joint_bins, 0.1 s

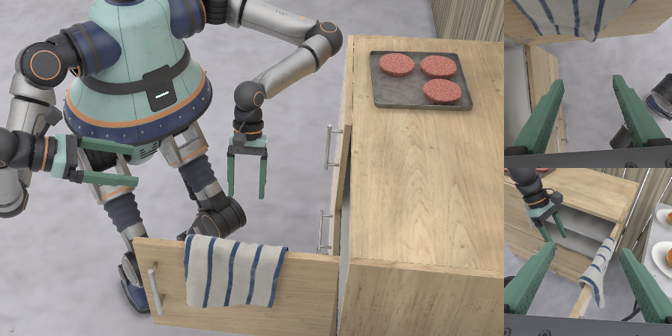R joints 31 38 17 117 -80 97 -25, 415 -219 1054, 37 84 -41, 92 -39 2, 80. L joints 77 34 -88 116 -117 71 39, 427 38 822, 29 -28 -91, -71 -71 -1, 60. Torso joints 261. Camera 1186 -494 1800, -58 42 -70, 60 80 -2

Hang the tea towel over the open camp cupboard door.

done
